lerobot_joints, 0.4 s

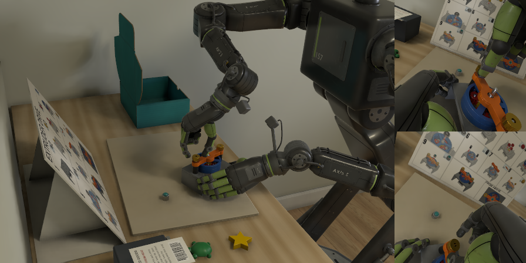R joints 87 8 -103 98 48 -85 105, 479 41 918, 0 0 -100, 99 -15 0, 16, tips 15 25 124, 15 68 125, 6 44 71, -10 40 66, -22 39 59. L joints -13 12 -23 120 -4 -39 79, 423 49 848, 41 -74 -54, -88 -48 -1, 96, tips 16 15 121, 22 -111 120, 5 -111 124, -11 -103 122, -28 -104 103. Torso joints 444. Base. Camera 826 994 1529, -30 -83 -48, -95 32 5
{"right_j1.pos": 86.8, "right_j2.pos": 7.9, "right_j3.pos": -102.9, "right_j4.pos": 97.7, "right_j5.pos": 48.3, "right_j6.pos": -85.5, "right_j7.pos": 104.9, "right_grip.pos": 16, "right_thumb_x.pos": 15.3, "right_thumb_y.pos": 25.3, "right_thumb_z.pos": 123.9, "right_index_x.pos": 15.3, "right_index_y.pos": 68.0, "right_index_z.pos": 125.0, "right_middle_x.pos": 6.2, "right_middle_y.pos": 43.8, "right_middle_z.pos": 71.3, "right_ring_x.pos": -9.7, "right_ring_y.pos": 40.3, "right_ring_z.pos": 66.1, "right_little_x.pos": -21.7, "right_little_y.pos": 38.8, "right_little_z.pos": 59.3, "left_j1.pos": -13.3, "left_j2.pos": 11.8, "left_j3.pos": -22.8, "left_j4.pos": 119.8, "left_j5.pos": -4.2, "left_j6.pos": -38.5, "left_j7.pos": 79.3, "left_grip.pos": 100, "left_thumb_x.pos": 16.0, "left_thumb_y.pos": 15.3, "left_thumb_z.pos": 120.8, "left_index_x.pos": 22.2, "left_index_y.pos": -111.4, "left_index_z.pos": 120.4, "left_middle_x.pos": 5.4, "left_middle_y.pos": -110.9, "left_middle_z.pos": 124.5, "left_ring_x.pos": -11.4, "left_ring_y.pos": -102.9, "left_ring_z.pos": 122.2, "left_little_x.pos": -28.1, "left_little_y.pos": -103.5, "left_little_z.pos": 102.7, "t1.pos": 443.9, "forward.pos": 0.0, "left.pos": 0.0, "turn_left.pos": 0.0}

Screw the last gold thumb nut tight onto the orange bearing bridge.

{"right_j1.pos": 90.6, "right_j2.pos": 20.0, "right_j3.pos": -107.5, "right_j4.pos": 100.3, "right_j5.pos": 55.9, "right_j6.pos": -48.2, "right_j7.pos": 57.4, "right_grip.pos": 16, "right_thumb_x.pos": 15.4, "right_thumb_y.pos": 25.1, "right_thumb_z.pos": 123.9, "right_index_x.pos": 15.2, "right_index_y.pos": 67.3, "right_index_z.pos": 124.9, "right_middle_x.pos": 6.2, "right_middle_y.pos": 43.8, "right_middle_z.pos": 73.8, "right_ring_x.pos": -9.7, "right_ring_y.pos": 40.4, "right_ring_z.pos": 65.5, "right_little_x.pos": -21.6, "right_little_y.pos": 38.8, "right_little_z.pos": 59.4, "left_j1.pos": -13.2, "left_j2.pos": 11.8, "left_j3.pos": -22.7, "left_j4.pos": 119.6, "left_j5.pos": -3.9, "left_j6.pos": -38.6, "left_j7.pos": 79.5, "left_grip.pos": 100, "left_thumb_x.pos": 14.5, "left_thumb_y.pos": 4.5, "left_thumb_z.pos": 122.9, "left_index_x.pos": 19.4, "left_index_y.pos": -96.9, "left_index_z.pos": 124.9, "left_middle_x.pos": 5.2, "left_middle_y.pos": -99.3, "left_middle_z.pos": 125.8, "left_ring_x.pos": -10.5, "left_ring_y.pos": -102.4, "left_ring_z.pos": 122.8, "left_little_x.pos": -28.1, "left_little_y.pos": -103.5, "left_little_z.pos": 102.7, "t1.pos": 444.6, "forward.pos": 0.0, "left.pos": 0.0, "turn_left.pos": 0.0}
